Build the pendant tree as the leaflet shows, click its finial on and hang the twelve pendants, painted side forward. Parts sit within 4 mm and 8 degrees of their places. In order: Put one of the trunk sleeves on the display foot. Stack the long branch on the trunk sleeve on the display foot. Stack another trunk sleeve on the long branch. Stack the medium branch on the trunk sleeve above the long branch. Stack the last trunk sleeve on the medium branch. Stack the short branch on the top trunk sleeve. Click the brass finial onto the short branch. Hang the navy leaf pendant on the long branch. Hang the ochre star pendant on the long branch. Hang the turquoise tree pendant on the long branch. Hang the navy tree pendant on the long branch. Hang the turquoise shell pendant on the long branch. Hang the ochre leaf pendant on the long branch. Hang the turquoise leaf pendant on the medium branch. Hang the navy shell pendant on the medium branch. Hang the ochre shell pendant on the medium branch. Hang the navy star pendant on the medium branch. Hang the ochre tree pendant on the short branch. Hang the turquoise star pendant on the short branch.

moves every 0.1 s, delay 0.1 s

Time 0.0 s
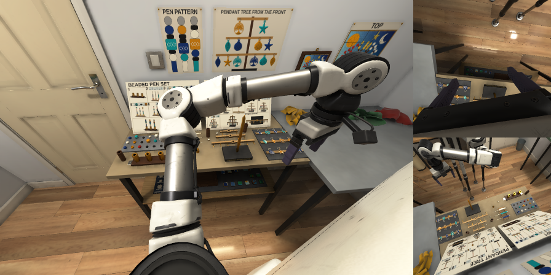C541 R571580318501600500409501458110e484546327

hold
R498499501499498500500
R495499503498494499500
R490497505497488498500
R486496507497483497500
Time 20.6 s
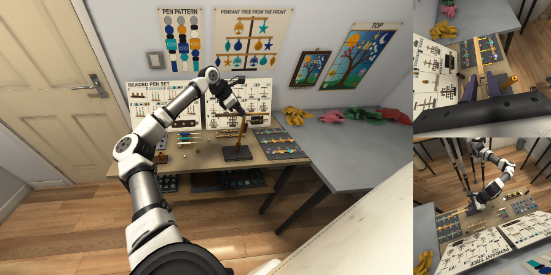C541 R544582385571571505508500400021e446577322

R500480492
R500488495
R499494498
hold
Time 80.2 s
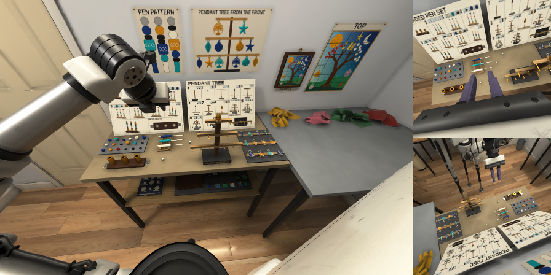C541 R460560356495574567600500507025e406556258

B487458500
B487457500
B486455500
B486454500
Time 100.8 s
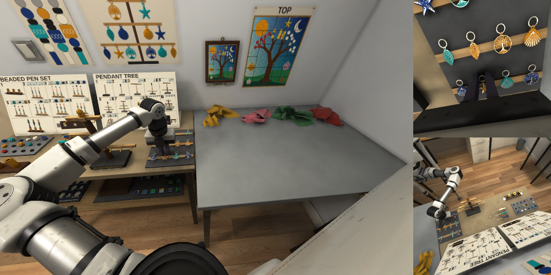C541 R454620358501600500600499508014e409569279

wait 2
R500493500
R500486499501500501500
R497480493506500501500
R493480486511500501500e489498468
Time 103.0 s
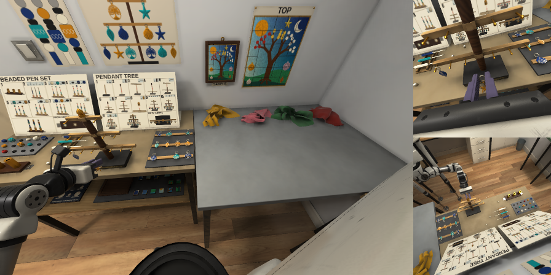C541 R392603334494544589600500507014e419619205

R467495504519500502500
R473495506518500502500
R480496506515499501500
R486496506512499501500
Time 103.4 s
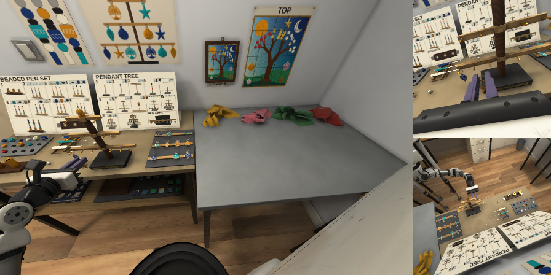C541 R380602336493521598600500507014e425631209

R492497505508500501500
R496498503505500500500
hold
hold
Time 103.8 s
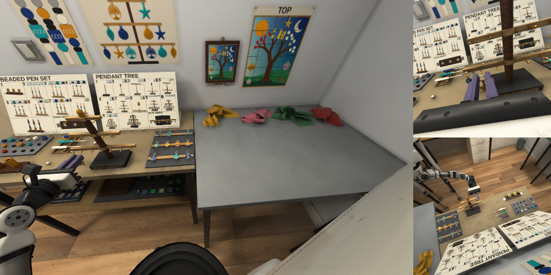C541 R378601338493512599600500508014e426635212

hold
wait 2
R499500504
R498500508
R498499512
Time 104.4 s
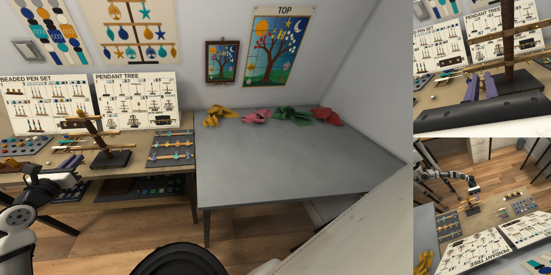C541 R378601339493512599600500507014e425635213

R498499513
R499500514
R499501513
R499501510
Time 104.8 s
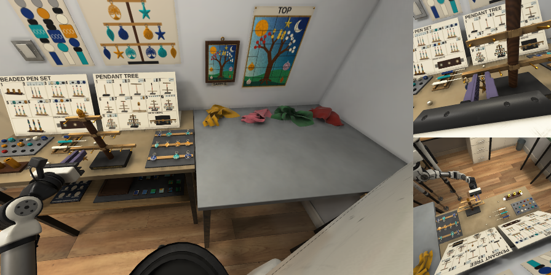C541 R377601345493512599600500507014e423633217

R499502505
hold
hold
hold
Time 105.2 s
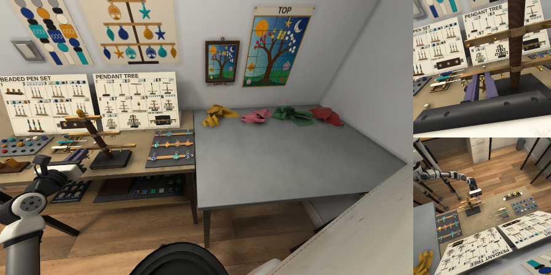C541 R377601346492512599600500508014e422633218

R500500500500500500510
hold
hold
hold
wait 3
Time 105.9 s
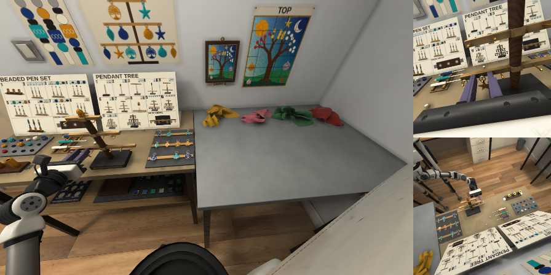C541 R377601346492512599600500508024e422633218

hold
hold
hold
hold
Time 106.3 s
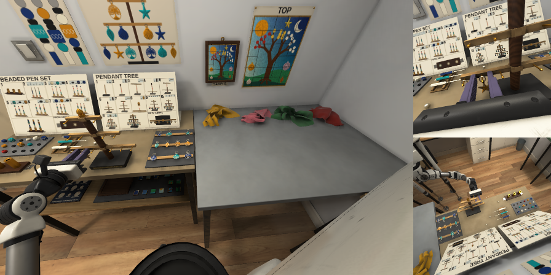C541 R377601346492512599600500508024e422633218

hold
hold
hold
hold
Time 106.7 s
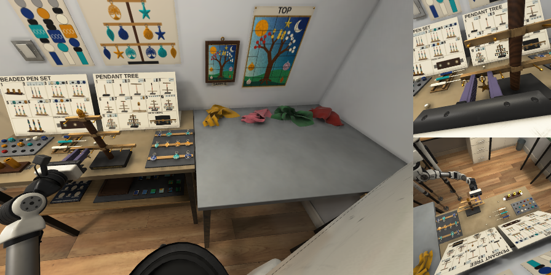C541 R377601346492512599600500508024e422633218

hold
R501500493
R503499487
R514495483496500500500
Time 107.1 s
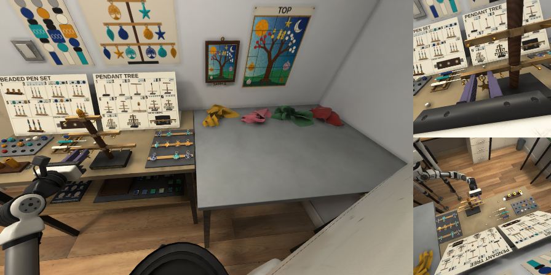C541 R377601344492512599600500508024e423634216

R527492483491500499500
R541488486487500499500
R549487490484500499500
R553487494482500499500
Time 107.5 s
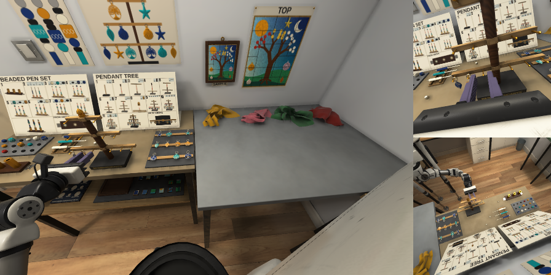C541 R393597338492529595600500508024e421625207

R554487497481500498500
R554488502481500498500
R553491507481500498500
R549495514481501498500
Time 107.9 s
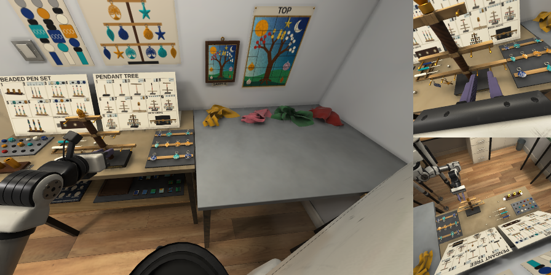C541 R415592338493553584600500509024e411603209

R545499522480501498500
R539504532480500498500
R533508539481500498500
R526513543481500498500
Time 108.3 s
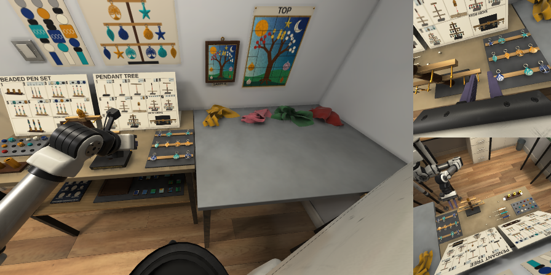C541 R432593350495575566600500508024e402580234

R522516545481500499500
R518518546482500499500
R516518546482500499500
R515519545482500498500
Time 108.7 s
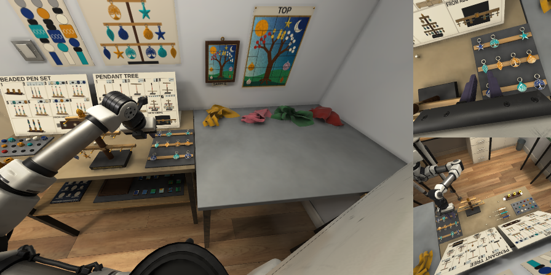C541 R441600369496590543600500508024e404569265

R515519545482500498500
R514519544481500498500
R514518543481500499500
R513517539483500499500
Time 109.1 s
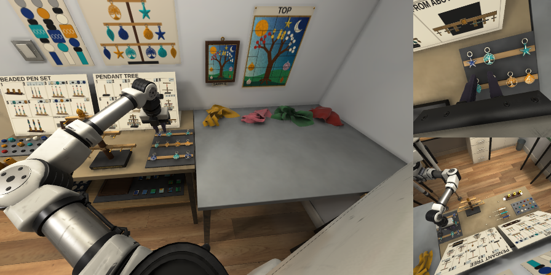C541 R446607385499598520600500508024e413566287

R511514533486500499500
R507510522490500499500
R505506513494500500500
R501503506
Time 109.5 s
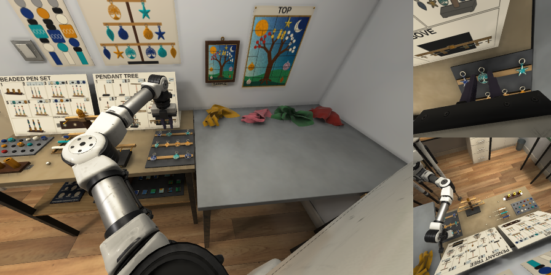C541 R451612398500600500600500508024e431566310

hold
hold
hold
hold
R499504500
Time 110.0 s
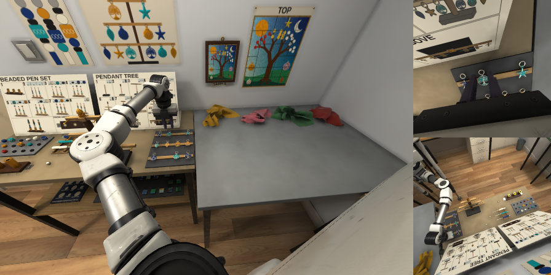C541 R451612398500600500600500508024e432567311

R498509500
R498515500
R498517500
R499515500
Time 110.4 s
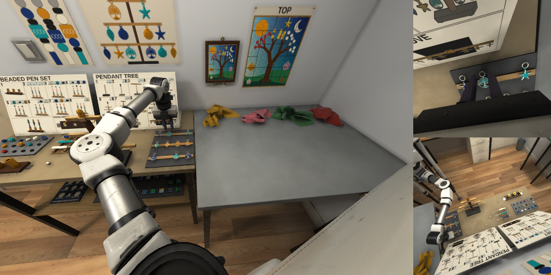C541 R451617398500600500600500508024e431569311

R499510500
R500505500
hold
hold
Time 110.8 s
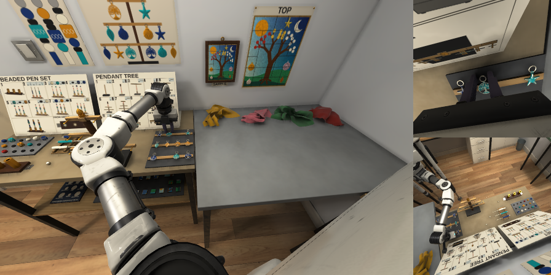C541 R450620398500600500600500508024e431570310

R500500500500500499476
hold
R500500500500500500500
hold
hold
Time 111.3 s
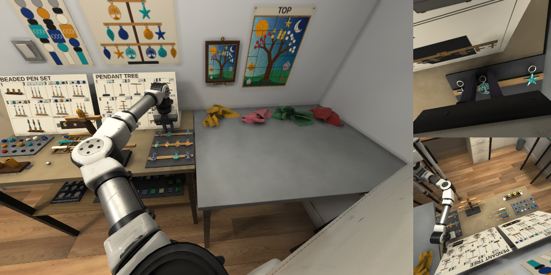C541 R450620398500600500600500508016e431571310

hold
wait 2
R499493500
R499485498501500500500
R497477490506500500500
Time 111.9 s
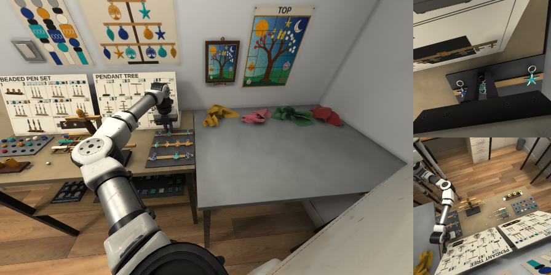C541 R450619398500600500600500508014e430569310

R494473480511500501500
R491471469516500501500e461491450
R490471462518500501500e460495441
R490473458518500501500
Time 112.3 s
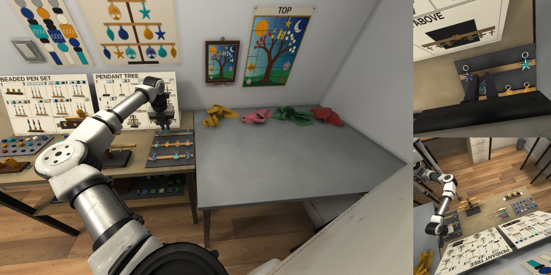C541 R447608389498598518600500508014e416565291

R490475457518501501500
R490477456519501501500
R488479456519500501500
R486483455519500501500
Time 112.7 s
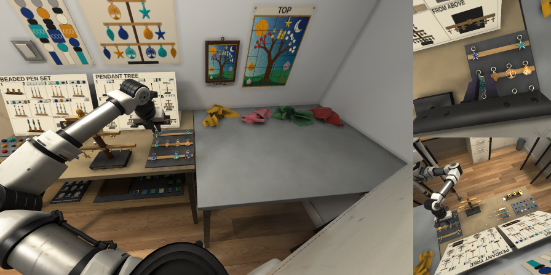C541 R443598373497591541600500507014e406565270

R484486455518500501500
R480489457519500501500
R476493461519500502500
R471498465519500502500e511552434
